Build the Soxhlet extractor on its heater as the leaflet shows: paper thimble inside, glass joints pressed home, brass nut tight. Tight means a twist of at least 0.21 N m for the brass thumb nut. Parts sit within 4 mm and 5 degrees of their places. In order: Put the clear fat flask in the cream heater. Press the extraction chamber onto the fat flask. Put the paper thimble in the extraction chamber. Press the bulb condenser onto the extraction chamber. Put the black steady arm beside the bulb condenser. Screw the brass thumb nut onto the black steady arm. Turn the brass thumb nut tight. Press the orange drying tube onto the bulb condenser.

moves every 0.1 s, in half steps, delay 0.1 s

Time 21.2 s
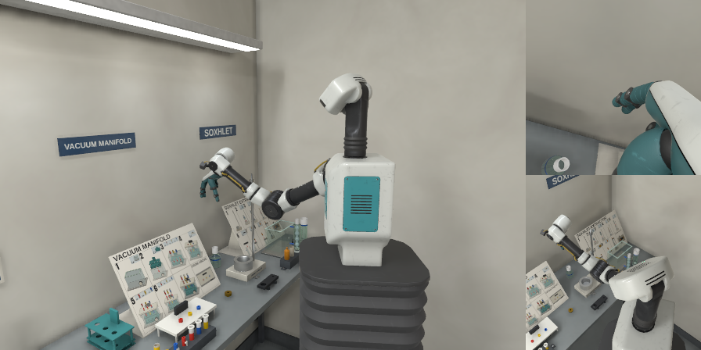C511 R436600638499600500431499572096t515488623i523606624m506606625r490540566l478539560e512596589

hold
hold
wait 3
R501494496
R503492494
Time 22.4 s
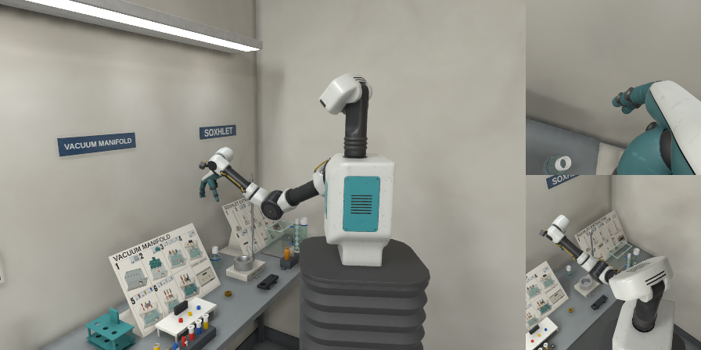C511 R436599637500600500430500572096t515488623i523606624m506606625r490540566l478539560e512596589

R505576515t500513501i500486500m500488500
R504592521t500513500i501489500m500488500
R506606523t500512500i501495500m500488500
R508610524t500506500i500494500m500494500
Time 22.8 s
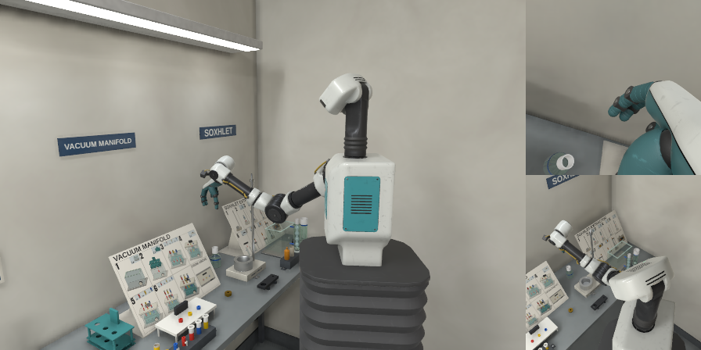C511 R436614641500600500430500572069t515504624i524587625m506590625r490540566l478539560e518602590

R508610522t500505500m500495500
R508608522t500504500i500498500m500498500l501500499
R509610520t500513499i500495500m500494499r500500498l501500498
R509608520t500504500i500497500m500498500r500500499l500500499
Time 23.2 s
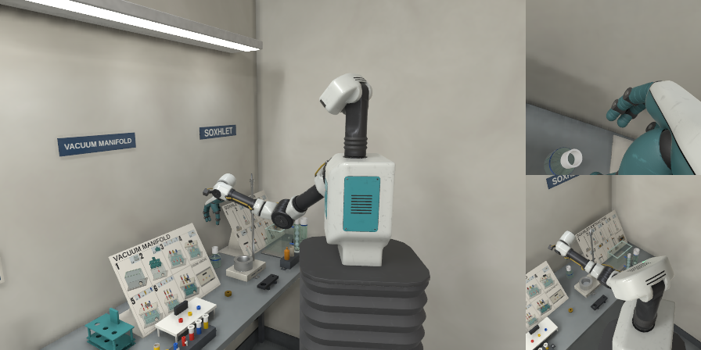C511 R437636646500600500430500572057t515512624i524583625m506584625r490540566l479539560e523608589

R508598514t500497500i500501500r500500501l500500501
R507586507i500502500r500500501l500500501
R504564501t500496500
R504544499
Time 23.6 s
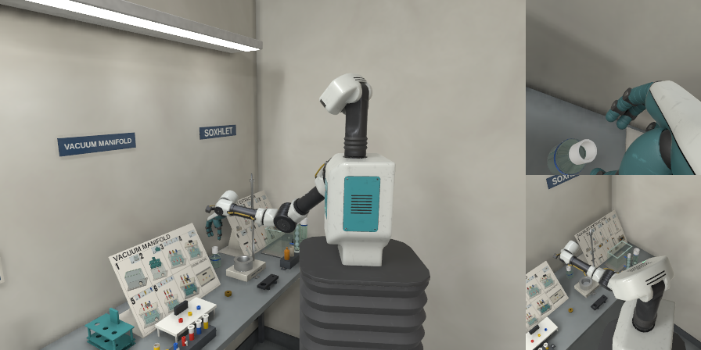C511 R438654648500600500430500572055t515512624i524582625m506582625r490540566l479539560e523610587

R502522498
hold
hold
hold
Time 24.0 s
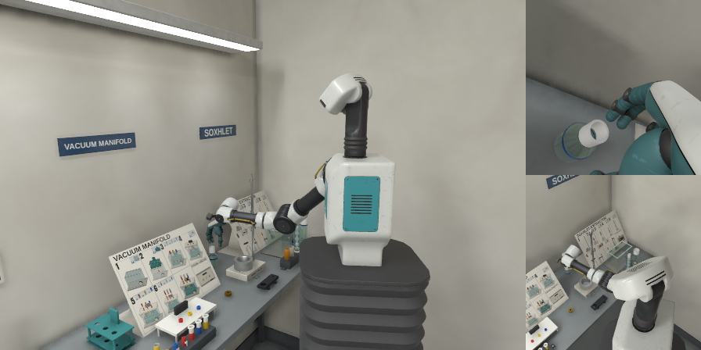C511 R438659649500600500430500572055t515511624i524582625m506582625r490540566l479539560e523610586

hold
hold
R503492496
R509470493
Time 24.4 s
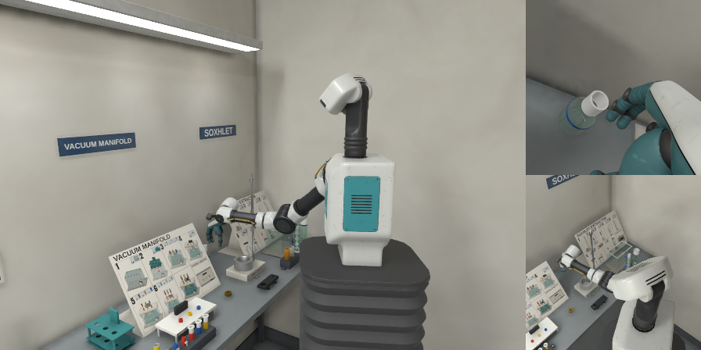C511 R438659649500600500430500572055t515511624i524582625m506582625r490540566l479539560e523610586

R518444491500498500500
R528412489500494500500
R535392488500492500500
R537380484500492500500
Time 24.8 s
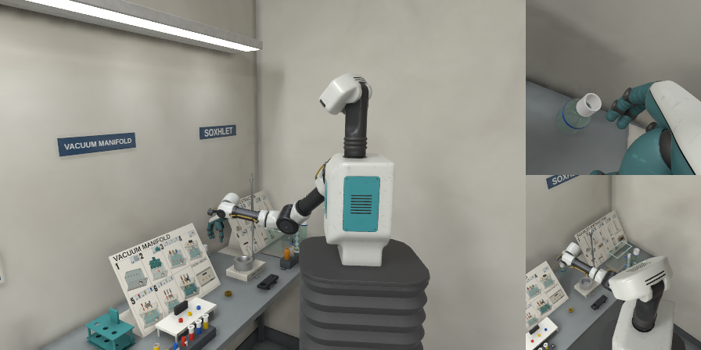C511 R442648647500600500429500570055t515511624i524582625m506582625r490540566l479539560e530611591

R540376483500492500500
R540376481503490496500
R540378483507490495500
R536386482509492493500
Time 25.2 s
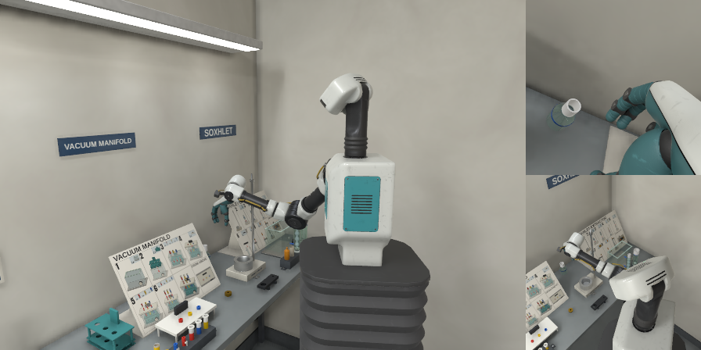C511 R448629645500600501426499567055t515511624i524582625m506582625r490540566l479539560e536608598

R533398483511494494500
R525420486511494494500
R520444489509496493500
R511468494
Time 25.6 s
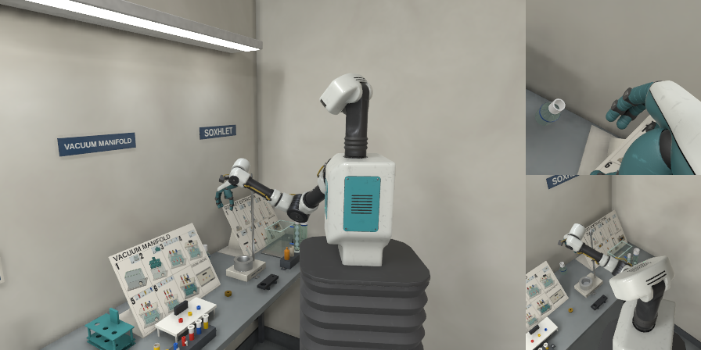C511 R454611642504600509423497563055t515511624i524582625m506582625r490540566l479539560e538604603

R505486497502498498500
hold
hold
hold
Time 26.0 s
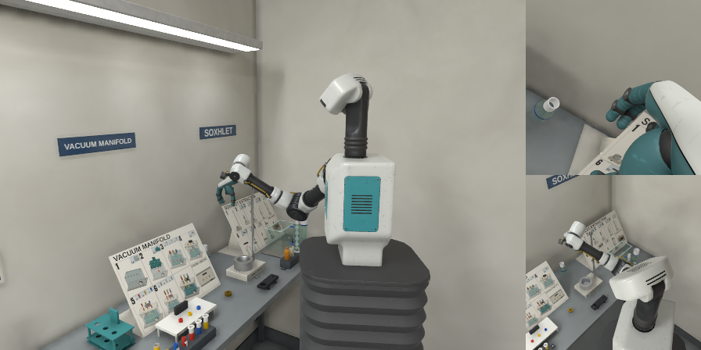C511 R455607642505599511422497562055t515511624i524582625m506582625r490540566l479539560e538603604

B500500501
B500497511
B498492529
B497486547
B496484554
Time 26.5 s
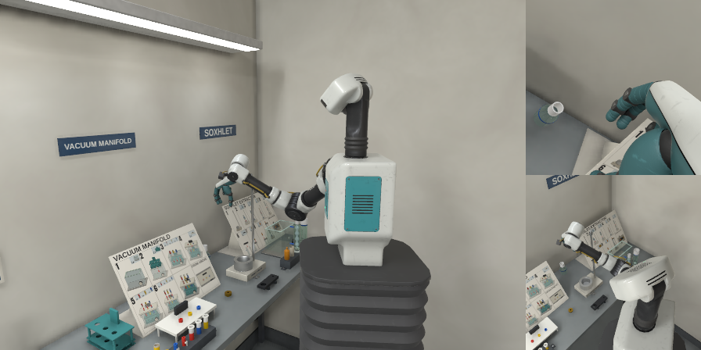C511 R451607639505599511419497559055t515511624i524582625m506582625r490540566l479539560e535603604

B497485550
B498489537
hold
hold
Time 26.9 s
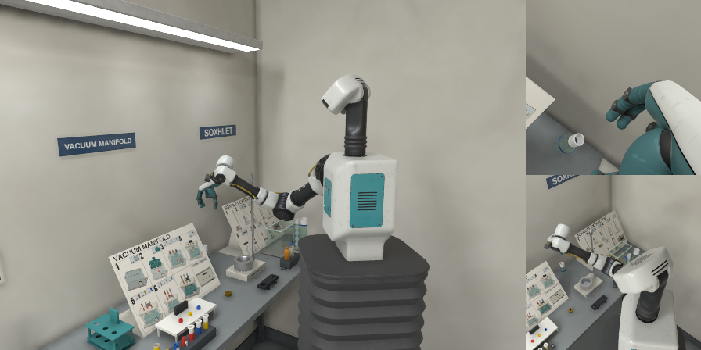C511 R433608629503599512412497547055t515511624i524582625m506582625r490540566l479539560e521603604

hold
hold
hold
hold
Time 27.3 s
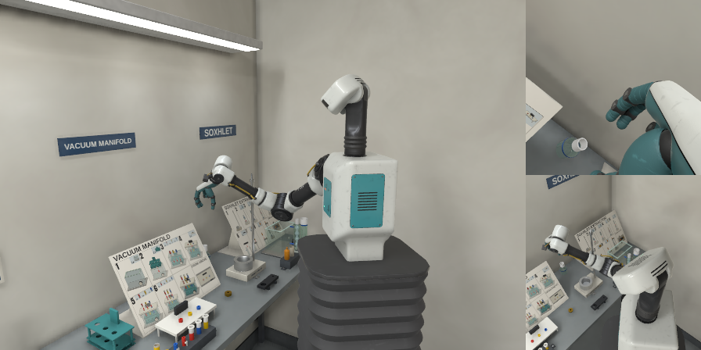C511 R434607627503599512412497547055t515511624i524582625m506582625r490540566l479539560e521603604

hold
hold
hold
R500498498
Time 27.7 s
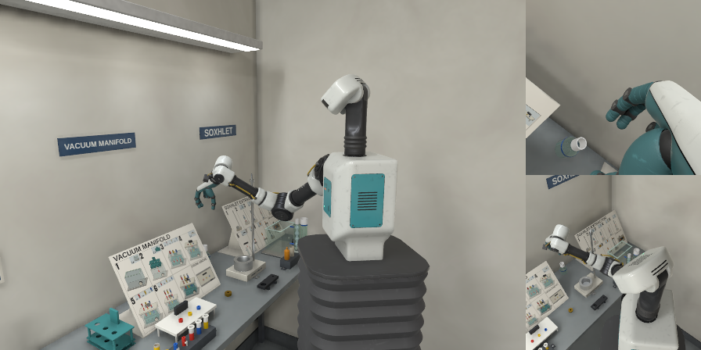C511 R434607628503599512412497547055t515511624i524582625m506582625r490540566l479539560e521603605

R499518508496496501500
R494542521492492501500
R491572537487486502500
R490590545489480502500
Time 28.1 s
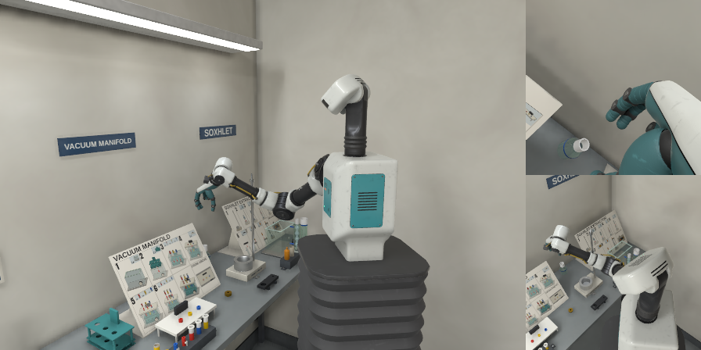C511 R433612630503600509410499544055t515511624i524582625m506582625r490540566l479539560e525602607

R491602549493478503500
R492604547500478502500
R492606547508478499500
R492606545517476497500
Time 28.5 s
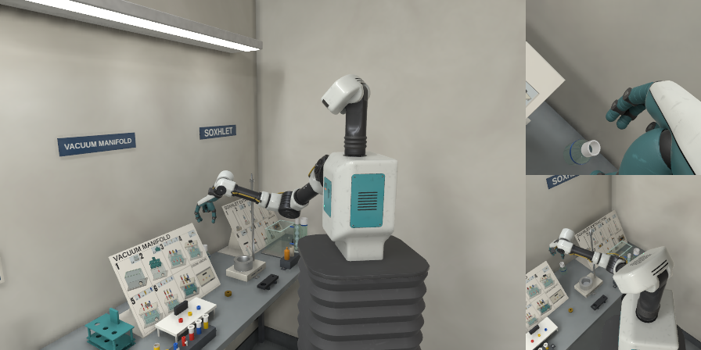C511 R431629639501600505406500533055t515511624i524582625m506582625r490540566l479539560e529602609

R491596539527478495500
R492580533536482494500
R491564527539484495500
R492550523540486493500
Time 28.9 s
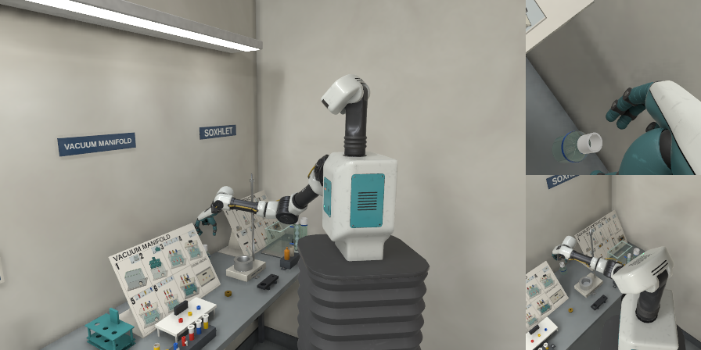C511 R429648647503598519402499520055t515511624i524582625m506582625r490540566l479539560e525607603

R495538517538490494500
R496530513534492494500
R497522508527494497500
R497512504519494497500
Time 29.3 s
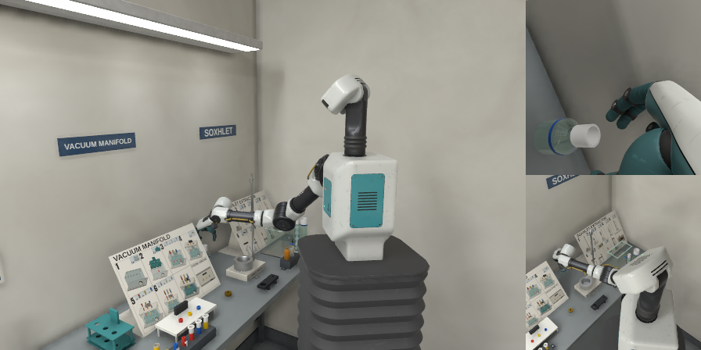C511 R428657652505591542401500513055t515511624i524582625m506582625r490540566l479539560e522611596

R500504502
hold
R502496498502500500500
hold
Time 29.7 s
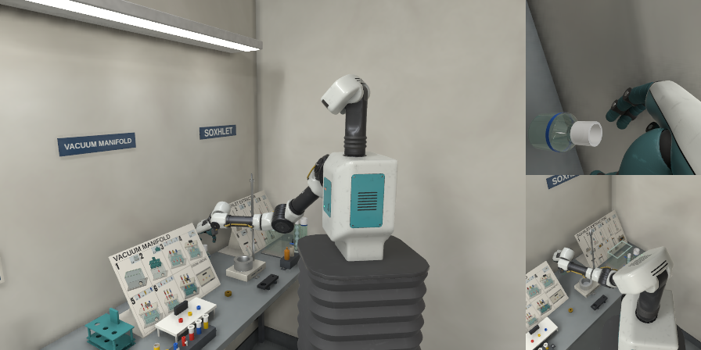C511 R427659654505587549401500510055t515511624i524582625m506582625r490540566l479539560e520612594

hold
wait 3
R502496500
hold
hold
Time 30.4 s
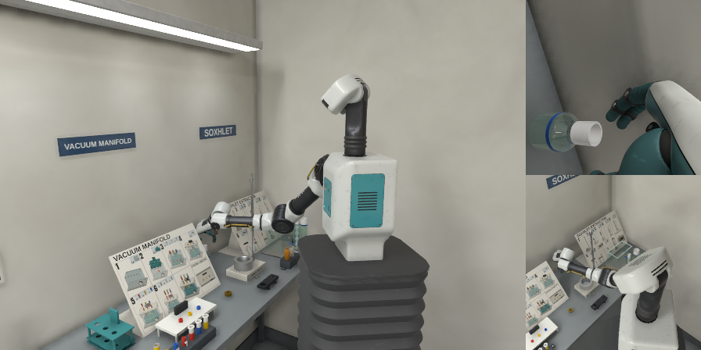C511 R427659654505586550401500510055t515511624i524582625m506582625r490540566l479539560e521612594

R504494499
hold
hold
R503494496492500501500
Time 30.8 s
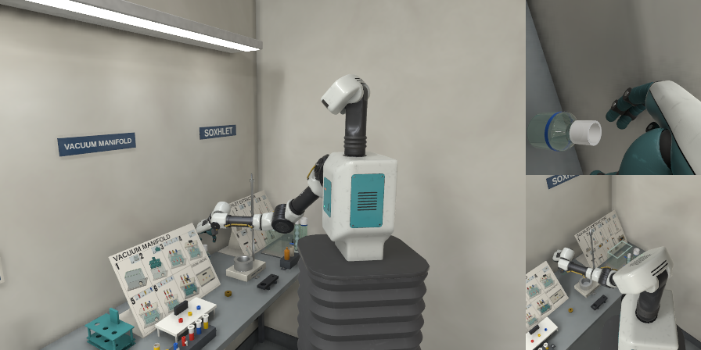C511 R427659654505586550401500510055t515511624i524582625m506582625r490540566l479539560e521612594

R505492497481502503500
R505488495471502503500
R507488493463502504500
R510484492459502505500
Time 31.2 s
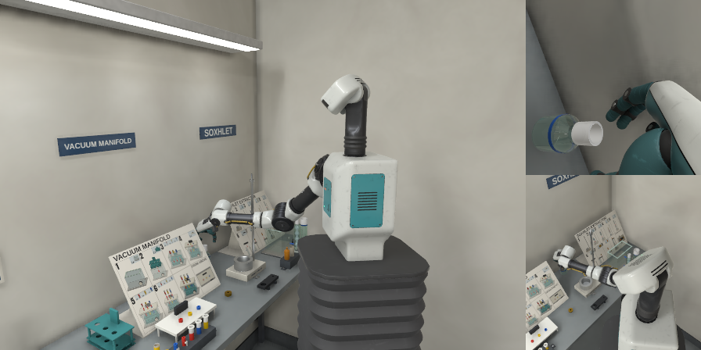C511 R427658653505591541401500511055t515511624i524582625m506582625r490540566l479539560e521611596

R512482488459502505500
R518476477465500504500
R524472468473498501500
R527472462498498500500
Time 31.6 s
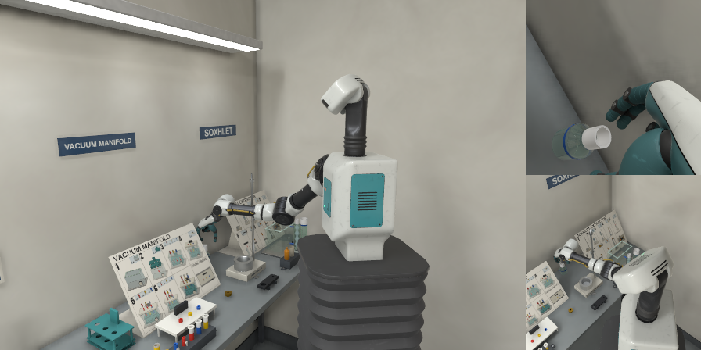C511 R429656650502599515401500512055t515511624i524582625m506582625r490540566l479539560e525606604

R524476466523498498500
R520484469539498497500
R514488476541498497500
R511492482537498496500
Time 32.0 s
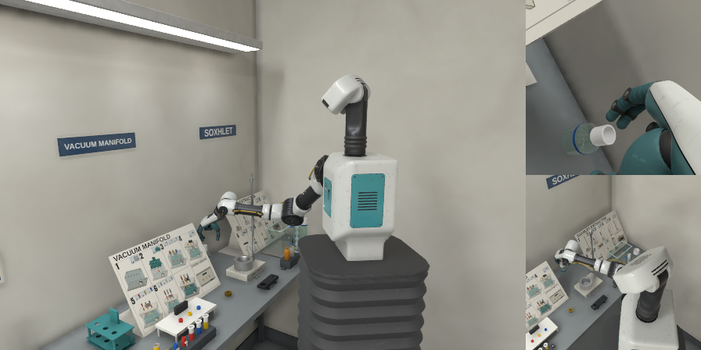C511 R434652644503596528401500510055t515511624i524582625m506582625r490540566l479539560e533611603

R508492487533500498500
R508494491527500497500
R505496493521500498500
R503496494
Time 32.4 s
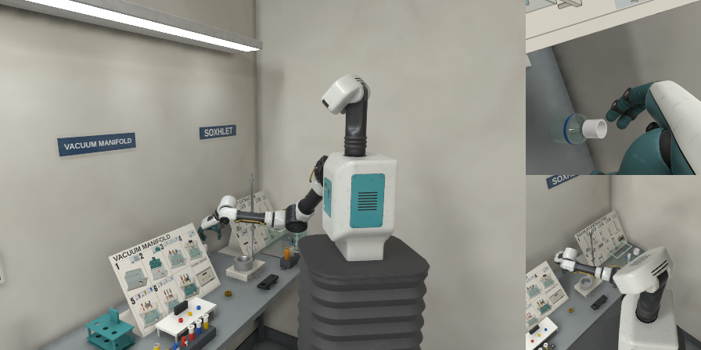C511 R435651643504589545400500510055t515511624i524582625m506582625r490540566l479539560e534615600

hold
hold
hold
hold
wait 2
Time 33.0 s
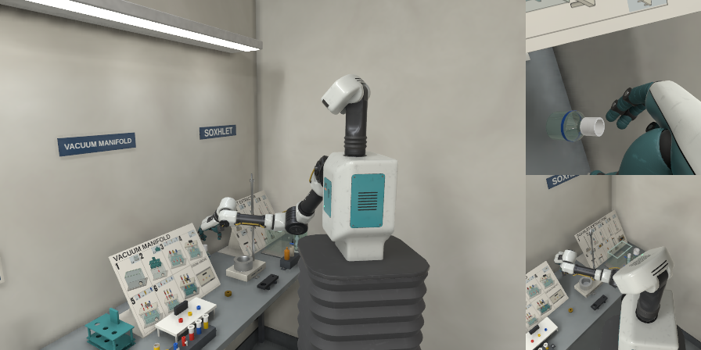C511 R435651643505587549400500510055t515511624i524582625m506582625r490540566l479539560e534616598

hold
R500498498
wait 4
B498501497
B496502495
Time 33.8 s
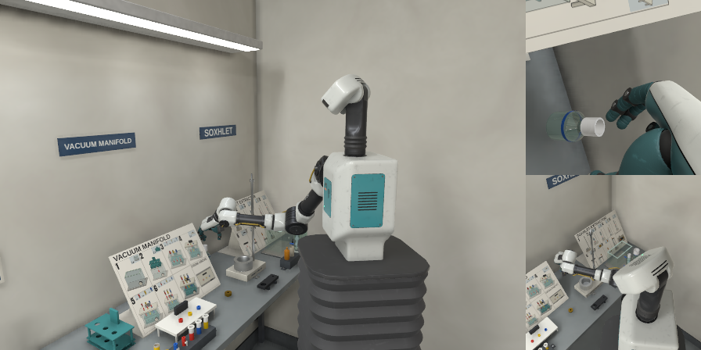C511 R435651643505587549401500510055t515511624i524582625m506582625r490540566l479539560e534616598

B496502495
hold
hold
hold
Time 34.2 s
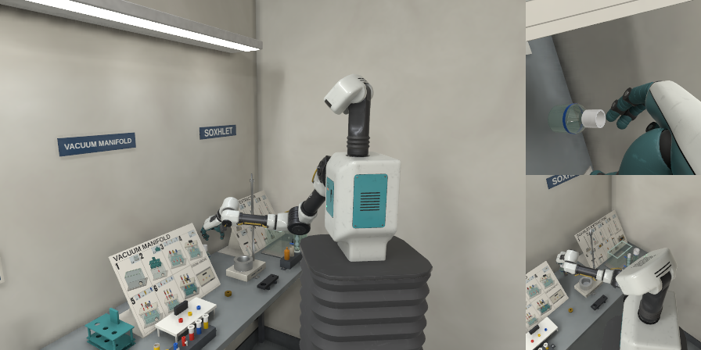C511 R438651643505587549401500511055t515511624i524582625m506582625r490540566l479539560e536616598

R494498501492500501500
R493498503482502501500
R491498507471502503500
R488498510465504504500
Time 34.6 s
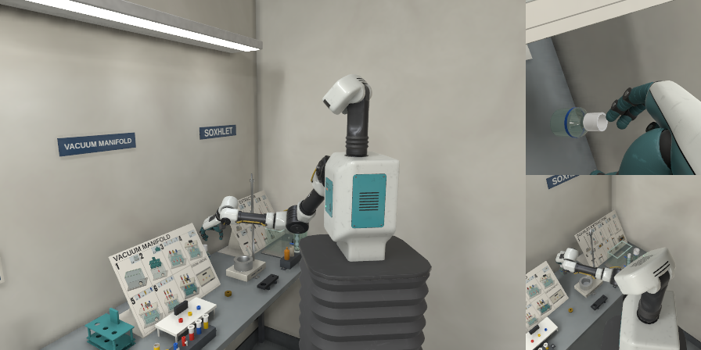C511 R437652644505591541401501512055t515511624i524582625m506582625r490540566l479539560e535614600

R483500513461504505500
R479500517459504505500
R468508523464504506500
R458512529475502506500
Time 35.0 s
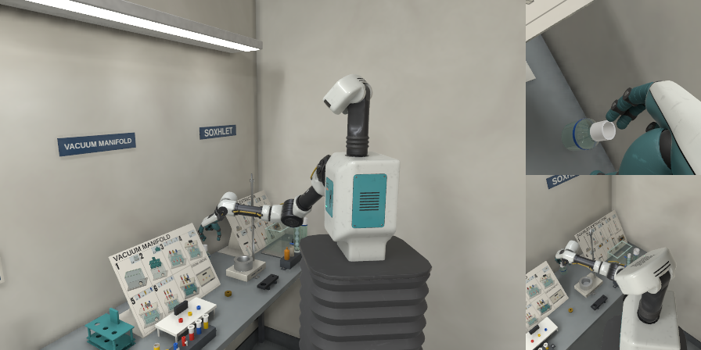C511 R433653646503598519401501514055t515511624i524582625m506582625r490540566l479539560e530609603

R459516527500500502500
R466514520523498498500
R478512512539496497500
R484510507543496495500
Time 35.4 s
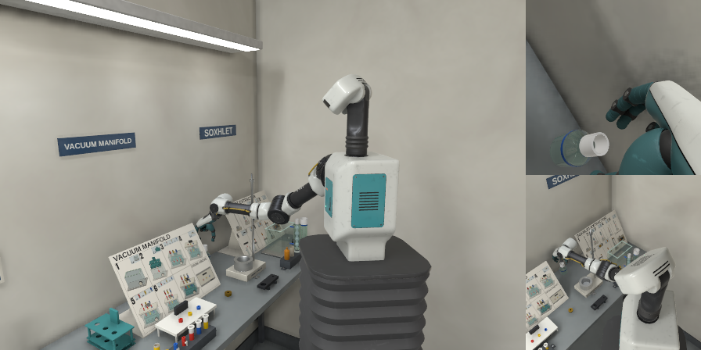C511 R425657652503597523401500513055t515511624i524582625m506582625r490540566l479539560e516604597

R491508507541496495500
R493508503537496496500
R498506502529496497500
R498504500519498497500m500502500
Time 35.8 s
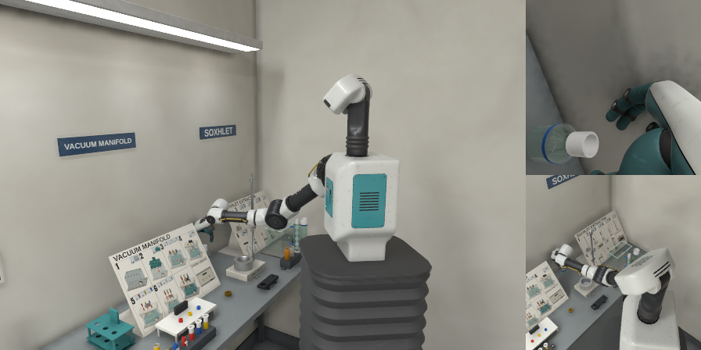C511 R424658654504589546401500511055t515511624i524582625m506581625r490540566l479539560e514608591

R498502500511500498500m500502500
Rm500503500
hold
hold
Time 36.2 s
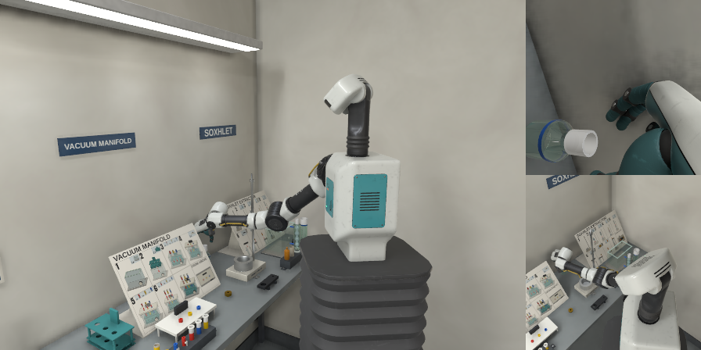C511 R423659654505586550401500510055t515511624i524582625m506580625r490540566l479539560e514609590

R500512498t500505500i500495500m500495500
R500526498498500498500
R502542498t500505500i500495500m500495500
R502540498t500504500i500495500m500495500
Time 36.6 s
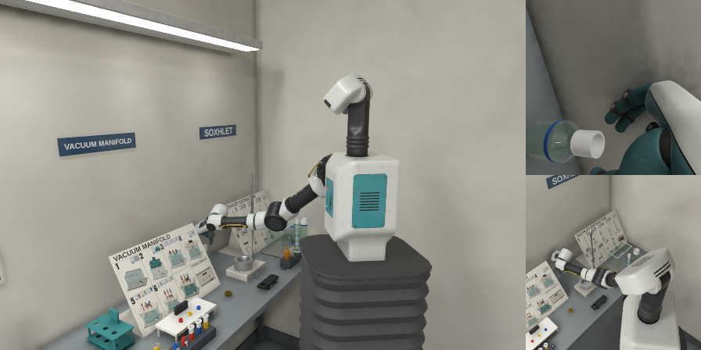C511 R423664655505587550400500510045t515516624i524577625m506575625r490540566l479539560e512608589

R505534497t500504500i500495500m500495500
R505524497t500504500i500495500m500495500
R505512497t500504500i500495500m500495500
Rt500504500i500495500m500495500
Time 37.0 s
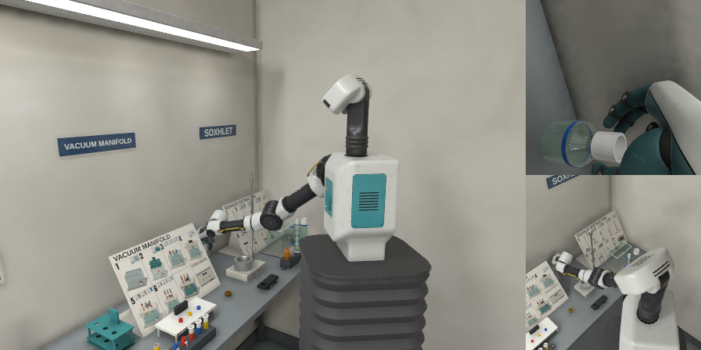C511 R423670655506587549401501510034t515520624i524571625m506569625r490540566l479539560e509606586

Rt500504500i500495500m500495500
Rt500504500i500495500m500495500
Rt500504500i500495500m500495500
Rt499500500i500495500m500499500
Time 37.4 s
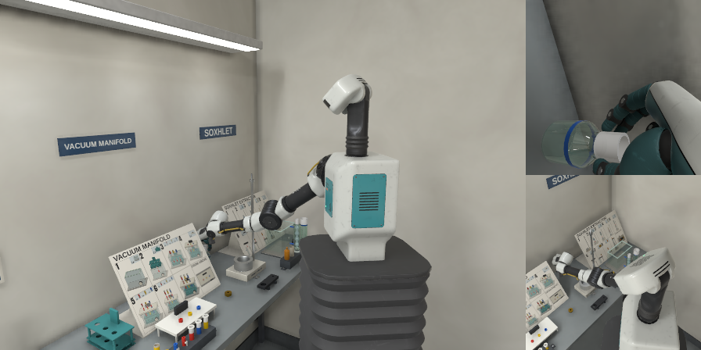C511 R423670655506587550401501510026t515524624i524566625m506565626r490540566l479539560e508606586

Rt500505499i500498500m500497499
Rt501515496i499496498m500494497r500500497l500500498
Rt502523494i498492497m500491496l501500497
Rt502522494i498491497m500490496r500500497
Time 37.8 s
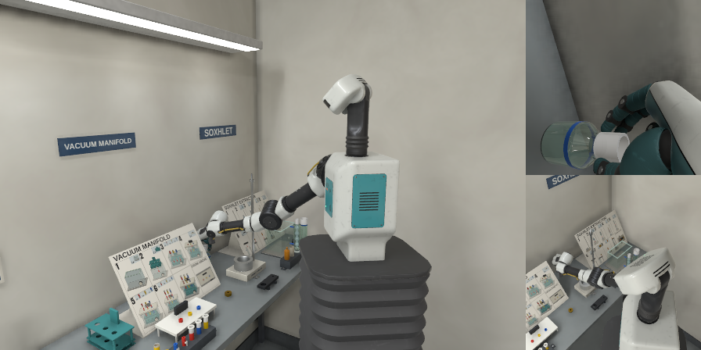C511 R423670655506587549401501510023t515526624i524565625m506563625r490540564l479539558e509606586

Rt502521494i499489497m499489496r500500497l501501497
Rr500500497
Rr500500497l500500498
Rr500500497l500500498
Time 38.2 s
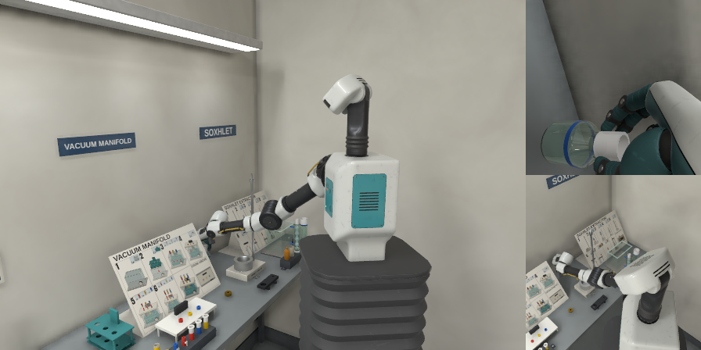C511 R423670655506587550401501510022t516526624i524564625m505563625r490540560l479540555e509606586

hold
R507494495r500501498l500501498
Rt501518495i498491497m500491496r500501498l500501498
Rt501515497i498492498m500493497
Rr499501499l500501499
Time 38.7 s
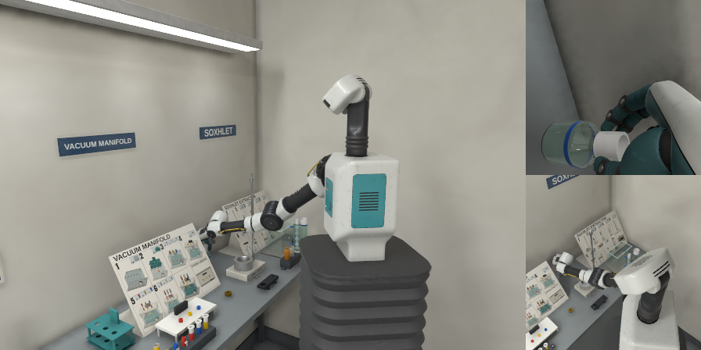C511 R424670654506587549401501510023t515525624i524564625m506563625r491541557l479541552e510607587

Rt501515496
Rr499501499
R503484496
R505464497498500500500
